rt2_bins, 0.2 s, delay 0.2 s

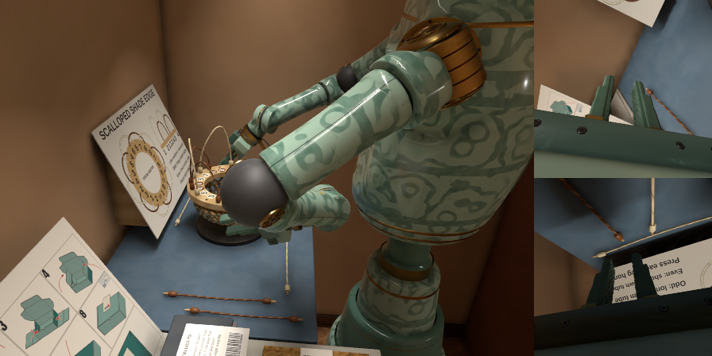R 573 -220 82, 63 17 -76, -17 98 8, 24. L 376 202 164, 94 11 -33, -30 -25 -92, 24. Base. Camera 92 882 651, 26 -85 -46, -95 -30 3

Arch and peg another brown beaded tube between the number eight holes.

0 131 129 116 127 127 131 200 128 128 128 128 128 128 199 128 128 128
